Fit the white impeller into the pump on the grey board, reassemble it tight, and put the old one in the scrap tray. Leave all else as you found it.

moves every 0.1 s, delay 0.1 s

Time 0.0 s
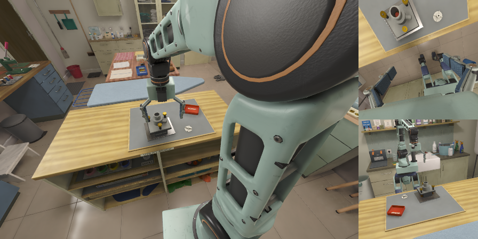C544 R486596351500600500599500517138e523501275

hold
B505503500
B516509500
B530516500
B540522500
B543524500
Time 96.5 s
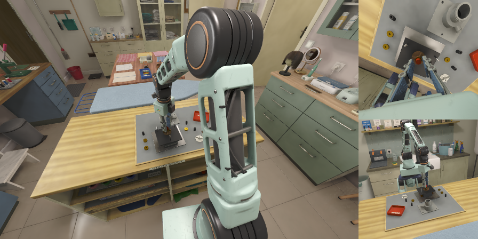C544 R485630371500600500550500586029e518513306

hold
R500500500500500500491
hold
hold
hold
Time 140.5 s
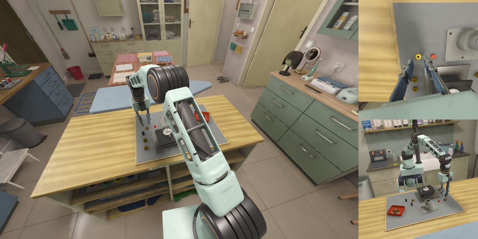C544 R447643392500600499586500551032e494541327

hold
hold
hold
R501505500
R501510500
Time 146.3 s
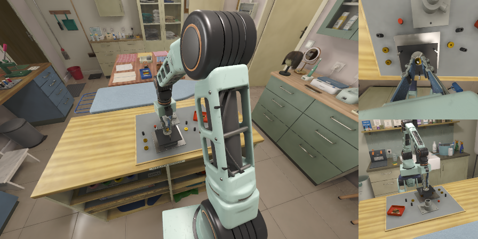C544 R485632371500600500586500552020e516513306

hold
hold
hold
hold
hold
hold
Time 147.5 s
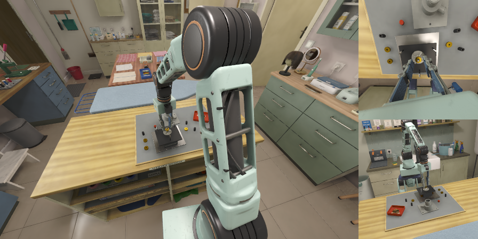C544 R484626372500600500586500552032e517512304

R482490519500500500496
R473497528
R468501534
R467510536
R468519535
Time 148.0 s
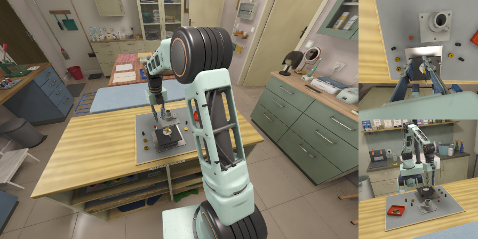C544 R470625387500600499586500552028e509522316

R474529529
R481535520
R490534512
R495529506
R499520502
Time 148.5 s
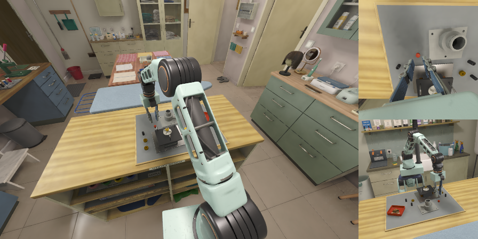C544 R461642397500600499586500552028e501537327

R500512500
R500506500
R500502500500499500500
hold
hold
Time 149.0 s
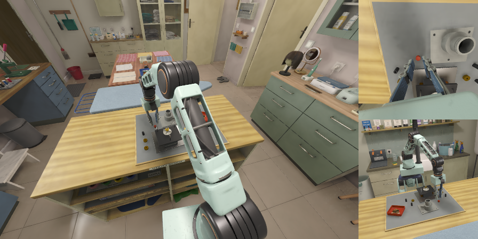C544 R461645397500600500585500553028e501538328

R500504500
R500510499
R500515499
R500517500
R500515500
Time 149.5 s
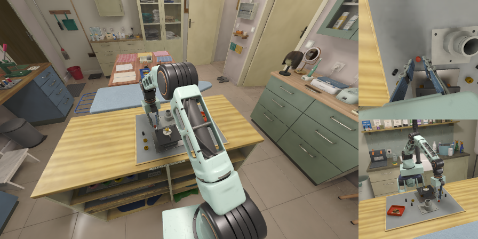C544 R461650396500600500585500553028e500539329

R500510500
R500505500
hold
hold
R500499500500500500481
hold
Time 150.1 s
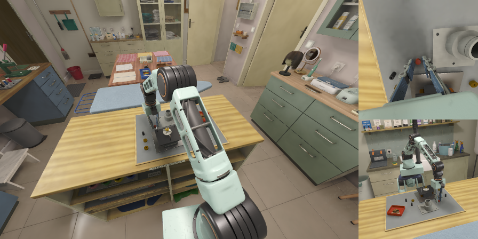C544 R461653397500600500585500553028e500542330

hold
hold
hold
hold
hold
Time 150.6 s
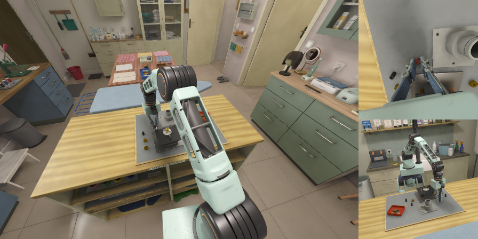C544 R461653397500600500585500553016e500542330

hold
R500496500
R500490500
R500481500
R500474499
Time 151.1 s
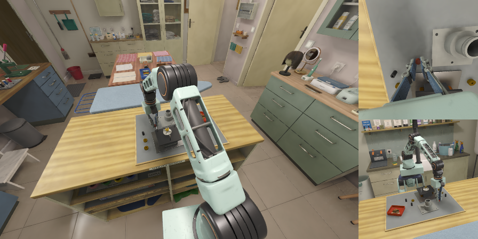C544 R461649397500600500585500553016e500540329

R502466497
R505460494500500500500
R512459488
R519461480
R526471473
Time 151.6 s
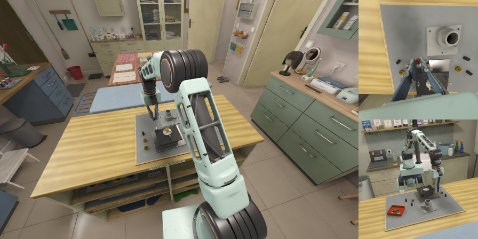C544 R465630392500600501585500553016e504530323

R530482468
R531491467499499500500
R529497469
R525503474
R519506480
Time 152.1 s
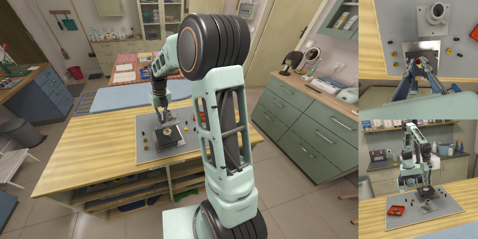C544 R480624376499600501585500553016e515514307

R511507488
R505506495500500499500
R502504498
hold
hold
